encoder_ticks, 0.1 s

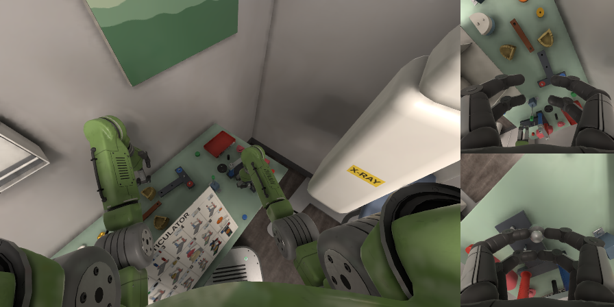R joints -9 -26 73 38 32 -103 -56, 452 -140 860, 0 0 -100, -13 99 0, 18, tips 18 -17 130, 18 17 130, -18 8 126, -18 -8 126. L joints 14 -30 96 47 120 148 -65, 451 291 1063, 1 0 -100, 99 16 1, 37, tips 18 26 130, 18 -26 131, -18 -26 130, -18 26 130. Torso joints 826. Base. Head -7 56. Camera 104 -8 1662, 56 -7 -83, -12 -99 0
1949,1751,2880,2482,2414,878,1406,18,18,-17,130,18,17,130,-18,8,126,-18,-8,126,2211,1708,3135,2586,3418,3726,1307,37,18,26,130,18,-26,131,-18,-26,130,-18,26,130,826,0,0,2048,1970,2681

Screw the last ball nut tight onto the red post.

1950,1811,2855,2475,2432,839,1190,3,18,-10,127,18,7,126,-18,8,126,-18,-8,126,2211,1708,3134,2585,3417,3727,1307,36,18,26,129,18,-26,130,-18,-25,130,-18,26,130,826,0,0,2048,1970,2681
